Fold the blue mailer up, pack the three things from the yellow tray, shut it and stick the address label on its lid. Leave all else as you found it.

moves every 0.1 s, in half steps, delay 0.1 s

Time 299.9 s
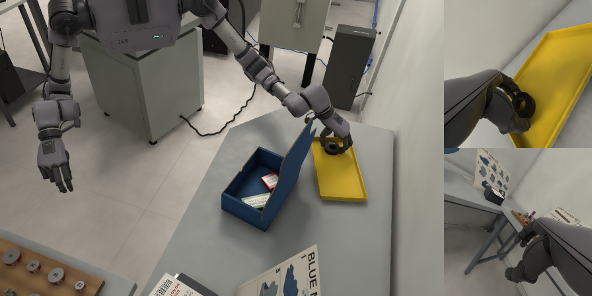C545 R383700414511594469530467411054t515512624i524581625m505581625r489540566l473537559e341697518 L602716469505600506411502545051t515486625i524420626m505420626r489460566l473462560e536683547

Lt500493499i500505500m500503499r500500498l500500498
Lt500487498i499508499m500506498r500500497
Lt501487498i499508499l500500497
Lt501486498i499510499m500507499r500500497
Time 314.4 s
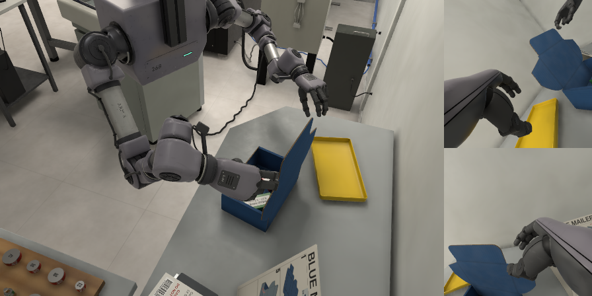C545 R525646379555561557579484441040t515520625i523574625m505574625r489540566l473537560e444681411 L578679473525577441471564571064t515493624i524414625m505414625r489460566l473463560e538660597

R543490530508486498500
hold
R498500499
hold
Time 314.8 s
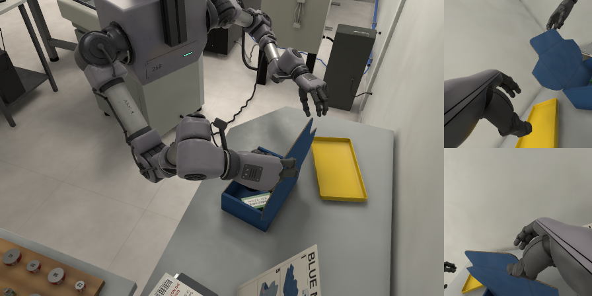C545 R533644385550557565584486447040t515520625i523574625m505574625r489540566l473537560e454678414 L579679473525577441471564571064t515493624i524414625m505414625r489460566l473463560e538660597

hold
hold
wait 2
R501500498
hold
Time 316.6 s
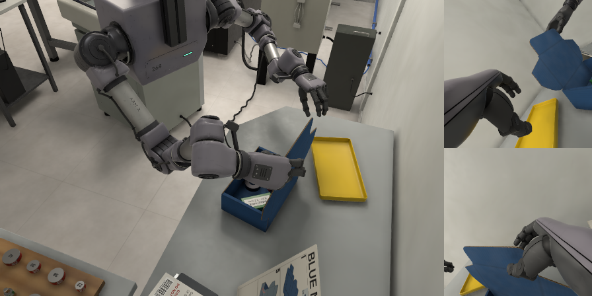C545 R540651391551557565583486447040t515520625i523574625m505574625r489540566l473537560e460680424 L579679473524577441471564571064t515493624i524414625m505414625r489460566l473463560e538660597

Rt500503500i500499500m500498500
Rt500506500i500496500m500495500
Rt500506500m500495500
Rt500506500i500496500m500495500
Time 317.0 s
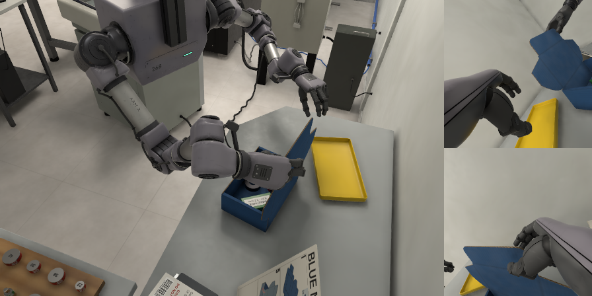C545 R540651391551557565583486447033t515523625i523572625m505571625r489540566l473537560e460680424 L579679473524577441471564571064t515493624i524414625m505414625r489460566l473463560e538660597

Rt500505500i500496500m500495500
Rt500505500i500496500m500495500
Rt500505500i500496500m500495500
Rt500505500i500496500m500495500
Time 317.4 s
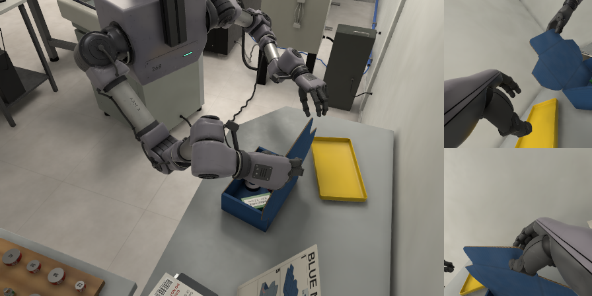C545 R540651391551557565583486447021t515529625i522567625m505565625r489540566l473537560e460680424 L579679473524577441471564571064t515493624i524414625m505414625r489460566l473463560e538660597

Rt500505500i500496500m500495500
Rt500505500i500496500m500495500
Rt500505500i500496500m500495500
Rt500505500i500496500m500495500
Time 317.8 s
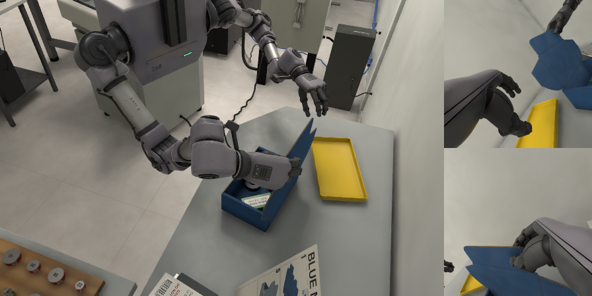C545 R540651391551557565583486447012t515534625i522563625m505560625r489540566l473537560e460680424 L579679473524577441471564571064t515493624i524414625m505414625r489460566l473463560e538660597

Rt500506500i500496501m500495500
Rt500506499i500496500m500494499
Ri499495500m500495500
Rt500501499i499493499m500499499
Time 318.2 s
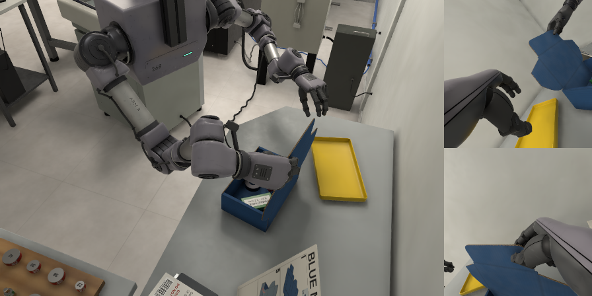C545 R540651391551557565583486447001t515540625i521558626m505554626r489540566l473537560e460680424 L579679473524577441471564571064t515493624i524414625m505414625r489460566l473463560e538660597

Rm500500499
Rt501508498i500498499m500496498l500500499
Rt502520493i500494497m500490496r500500498l500500498
Rt504530486i499489494m500486493r500500497l500500497
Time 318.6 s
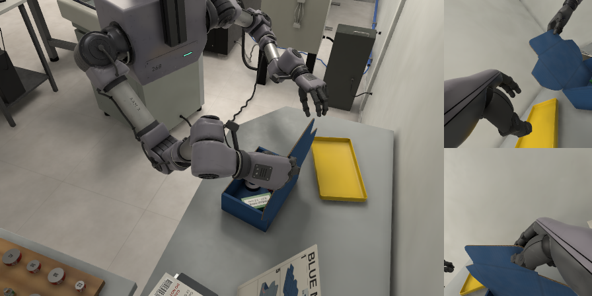C545 R540651391551557565583486447000t515539625i521555626m505553625r489540566l473537559e460680424 L579679473524577441471564571064t515493624i524414625m505414625r489460566l473463560e538660597

Rt504531485i499486494m500485492
Rm500485491r500500497l500500497
Rt504529486m500484491r500500497
Rl500500498
R496500503499500497500i499486494r500500497l500500498
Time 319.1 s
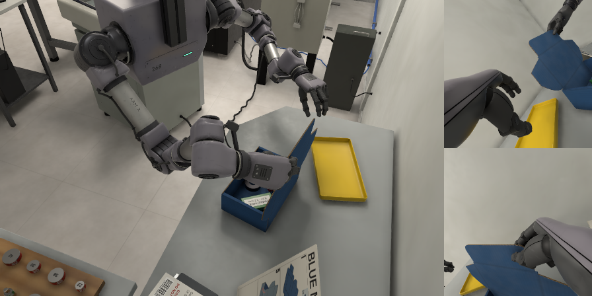C545 R540651391551557565584486447000t515542624i521555625m505552626r489540562l473538556e460680424 L579679473524577441471564571064t515493624i524414625m505414625r489460566l473463560e538660597

R479504514493500487500
R459506525484500475500r500501497l500501498
R451510530481500469500
R455512528481500469500
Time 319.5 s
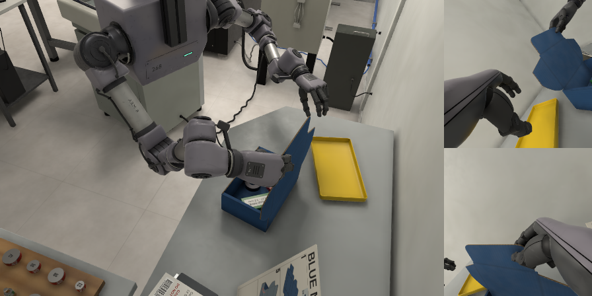C545 R536651394556556561581474448000t515542624i521555625m505552625r489540558l473538553e455686427 L579679473524577441471564571064t515493624i524414625m505414625r489460566l473463560e538660597

R469514519482500470500r500501499l500501498
R478514515481500469500
R480516512481500469500
R480518512481500469500t503528486i499484493r500501499l500501499
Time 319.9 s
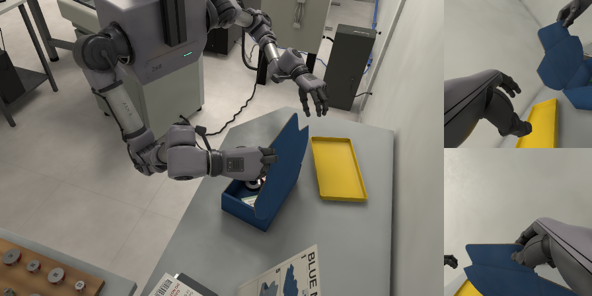C545 R529652398569549553572448454000t515542624i521556625m505552625r488542557l472539551e442695434 L579679473524577441471564571064t515493624i524414625m505414625r489460566l473463560e538660597

R485520510481500469500
R490522506481500469500
R494524503481500469500t502526487i499482492
R496528503481500472500
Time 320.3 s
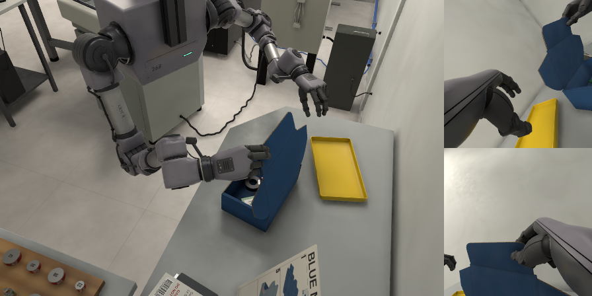C545 R526654400580538546556426464000t517544624i521558626m505552625r488543556l472540550e430699438 L579679473524577441471564571064t515493624i524414625m505414625r489460566l473463560e538660597

R497530501481500472500t500524488i498479491m500484490
R500532500480500471500t501525487i498481492m500485491
R503534499480500471500
R505534498481502472500
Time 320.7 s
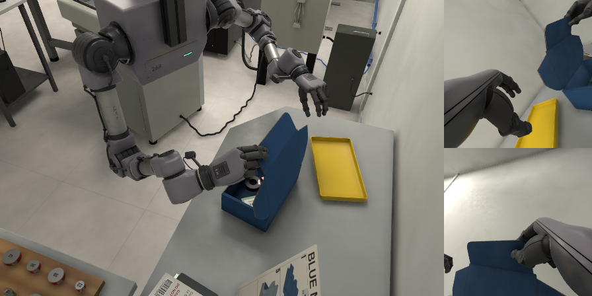C545 R525656401587525542537410477000t518546623i522560626m505554626r488543556l472540550e422700436 L578679473524577441471564571064t515493624i524414625m505414625r489460566l473463560e538660597

R506534497481502472500
R507534495480500471500
R508532493481500469500
R508530493481500472500t502524487i499482493m500480489
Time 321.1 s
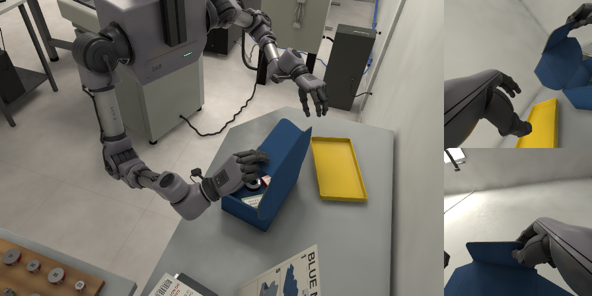C545 R526661400592510539514401491000t517547623i522559626m505556627r488543556l472540550e421699433 L578679473524577441471564571064t515493624i524414625m505414625r489460566l473463560e538660597

R511530492480500471500
R515528490480500471500
R516528488481500472500
R516528488480500471500t504525486i499484494
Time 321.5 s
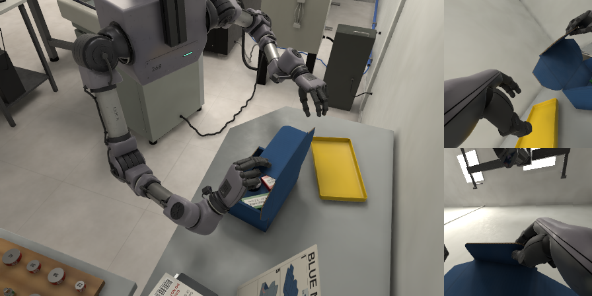C545 R528665399592493538490401507000t516546623i521558626m505557627r488543556l472540550e427696428 L579679473525577441471564571064t515493624i524414625m505414625r489460566l473463560e538660597

R517530489480500471500
R518530487480498471500
R517526489480498473500
R515524490482500474500t505527486i499486495
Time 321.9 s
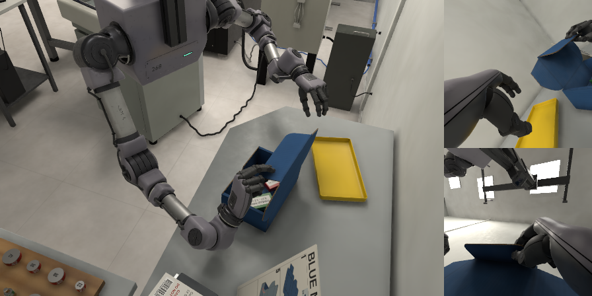C545 R531669397589477540466408521000t516545623i521557626m505557627r488543556l472540550e439689420 L579679473525577441471564571064t515493624i524414625m505414625r489460566l473463560e538660597

R507518495
R501510498496498498500
hold
hold
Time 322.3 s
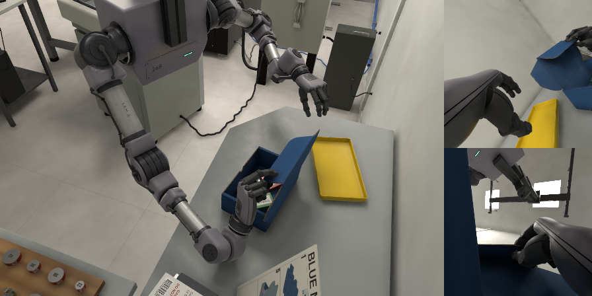C545 R533671395585469543454416529000t516545623i521557626m505557627r488543556l472540550e448682414 L579679473525577441471564571064t515493624i524414625m505414625r489460566l473463560e538660597

hold
hold
hold
R491498504509500516500t503515494i499493498m500489495
R485488507518500530500t501500500i500499500m500499500
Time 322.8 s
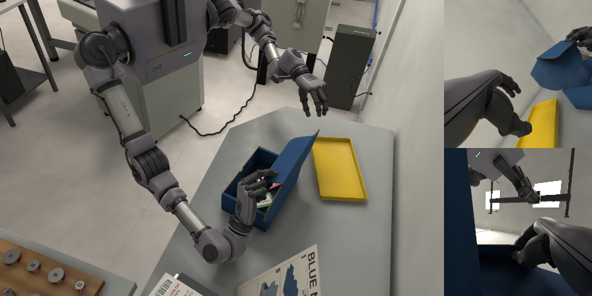C545 R534671395585470543456415528000t516544623i521557626m505557627r488543556l472540550e448681414 L579679473525577441471564571064t515493624i524414625m505414625r489460566l473463560e538660597

R479484514521500532500t500499500i500501500m500501500
R480482512521500532500
R484478509521500532500t500500499i500501499m500501499
R486478508522500530500t500499499
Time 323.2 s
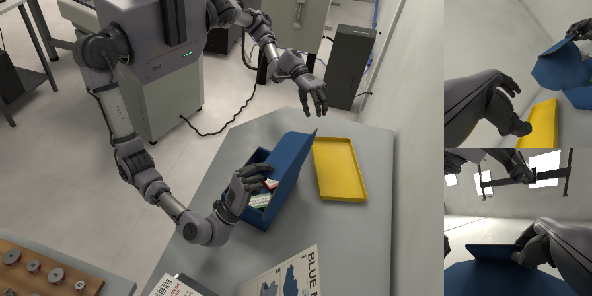C545 R530667398591485540478404515001t516543624i521559626m505559627r488543556l472540550e435693423 L578679473524577441471564571064t515493624i524414625m505414625r489460566l473463560e538660597

R486478508521502532500t500495500i500504499m500504499
R489480508519500531500t499490501i501507499m500507499r500498505l500499504
R490478506519500531500t499487501i501511499m500508499r500499505l501497505
R486478501520502529500t499486501i501512499m500508499r500500506l501498506
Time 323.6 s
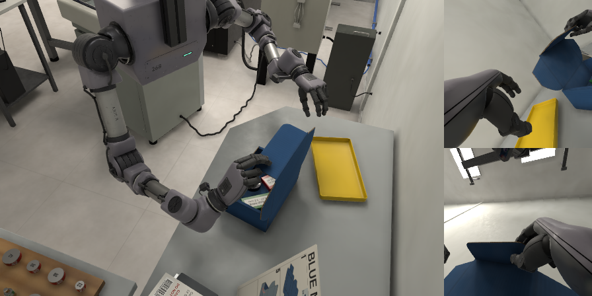C545 R527663399592502539503400499013t516536624i522565625m505564626r488541558l472539552e425697429 L578679473524577441471564571064t515493624i524414625m505414625r489460566l473463560e538660597

R471478491520502527500t499486500i501510500m500509499r500499505l500499505
R454476480516500525500t500487500i501508501m500510500r500499504l500500504
R433478468513500518500t500488500i501508501m500511500r500499503
R426482464509500512500t500488500i501509500m500511500
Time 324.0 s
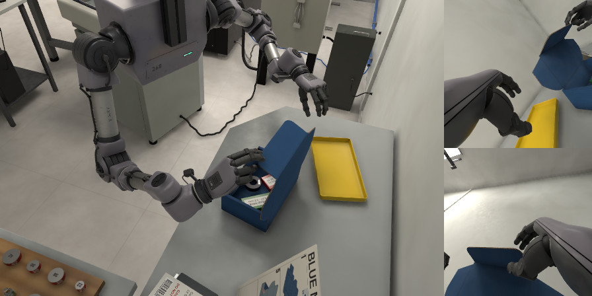C545 R519658396591515539522404486041t515520624i523577625m505575625r489541564l473537559e415698429 L579679473524577441471564571064t515493624i524414625m505414625r489460566l473463560e538660597

R452490479t500488500i501510500m500511500
R485496494t500488500i501511500m500511500
Rt500488500i501511500m500511500
R504502502500500500500t500489500i501510500m500511500
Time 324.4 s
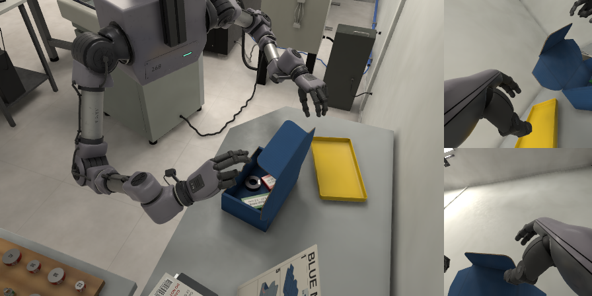C545 R511656393590518540526405483069t515505624i524590626m505589625r489541565l473537559e400694422 L579679473524577441471564571064t515493624i524414625m505414625r489460566l473463560e538660597

Rt500489500i501510500m500511500
Rt500489499i501510499m500511500
Rt500491499m500509500
Rm500505500
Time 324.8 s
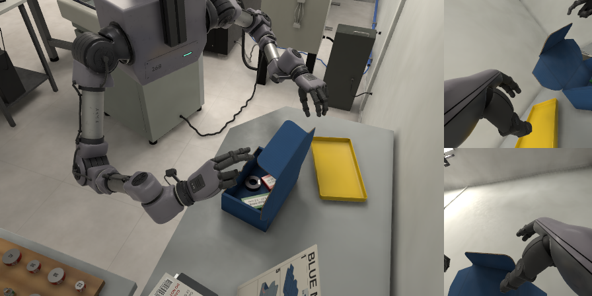C545 R511657393590518540526405483096t515491624i526604625m505603625r489541565l473537559e400694422 L578679473524577441471564571064t515493624i524414625m505414625r489460566l473463560e538660597

hold
R500498500
R500492500e498492499 L500492500e500492500
R500478500e498478499 L500478500e500478500
